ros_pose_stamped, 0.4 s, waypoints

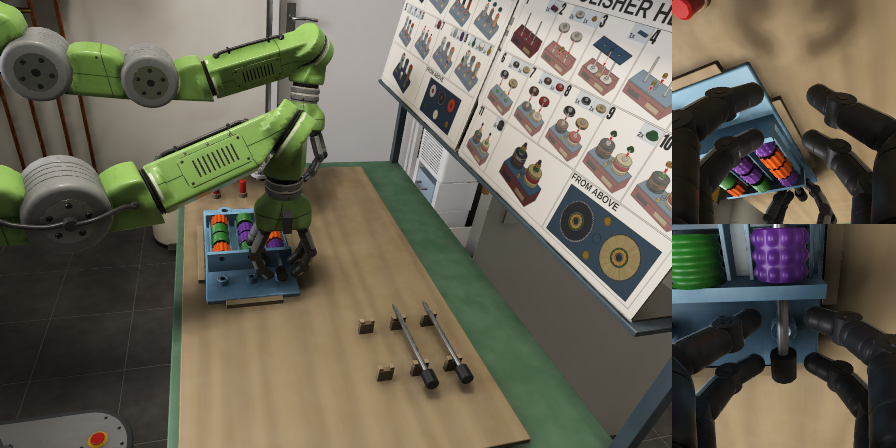R 574 -39 52, 0 0 -100, 100 -1 0, 27, tips 18 -22 146, 18 22 146, -18 22 147, -18 -23 147. L 641 201 110, -10 -24 -97, 92 -39 0, 28, tips 18 22 147, 18 -22 146, -18 -22 147, -18 22 146. Base. Camera 460 -701 582, 25 80 -54, 97 -24 9
right_pose: {position: {x: 0.5738, y: -0.0394, z: 0.0523}, orientation: {x: -0.709, y: -0.705, z: -0.002, w: 0.001}}
right_gripper: {position: 0.0273}
right_thumb: {thumb_x: 0.0184, thumb_y: -0.0218, thumb_z: 0.1465}
right_index: {index_x: 0.0184, index_y: 0.0216, index_z: 0.1465}
right_middle: {middle_x: -0.0184, middle_y: 0.0224, middle_z: 0.1468}
right_ring: {ring_x: -0.0184, ring_y: -0.0227, ring_z: 0.1465}
left_pose: {position: {x: 0.6414, y: 0.2010, z: 0.1096}, orientation: {x: 0.828, y: 0.546, z: -0.108, w: 0.072}}
left_gripper: {position: 0.0280}
left_thumb: {thumb_x: 0.0184, thumb_y: 0.0224, thumb_z: 0.1466}
left_index: {index_x: 0.0184, index_y: -0.0216, index_z: 0.1464}
left_middle: {middle_x: -0.0184, middle_y: -0.0223, middle_z: 0.1466}
left_ring: {ring_x: -0.0184, ring_y: 0.0217, ring_z: 0.1465}
base: {forward: 0.0000, left: 0.0000, turn_left: 0.000}

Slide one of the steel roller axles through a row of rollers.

right_pose: {position: {x: 0.5737, y: -0.0813, z: 0.0538}, orientation: {x: -0.706, y: -0.708, z: -0.001, w: 0.001}}
right_gripper: {position: 0.0275}
right_thumb: {thumb_x: 0.0184, thumb_y: -0.0219, thumb_z: 0.1465}
right_index: {index_x: 0.0184, index_y: 0.0216, index_z: 0.1464}
right_middle: {middle_x: -0.0184, middle_y: 0.0225, middle_z: 0.1469}
right_ring: {ring_x: -0.0184, ring_y: -0.0226, ring_z: 0.1465}
left_pose: {position: {x: 0.6415, y: 0.2006, z: 0.1097}, orientation: {x: 0.828, y: 0.546, z: -0.108, w: 0.072}}
left_gripper: {position: 0.0276}
left_index: {index_x: 0.0184, index_y: -0.0217, index_z: 0.1464}
left_middle: {middle_x: -0.0184, middle_y: -0.0224, middle_z: 0.1465}
left_ring: {ring_x: -0.0184, ring_y: 0.0220, ring_z: 0.1466}
